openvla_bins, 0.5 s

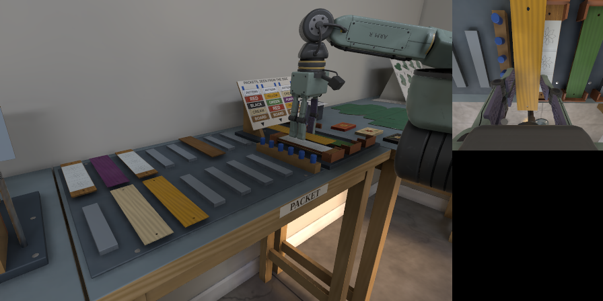R 208 -55 669, 1 94 35, 80 -22 56, 45. Base. Camera 260, -1 -93 -36

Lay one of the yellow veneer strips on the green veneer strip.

192 117 179 128 128 128 84 128 128 128
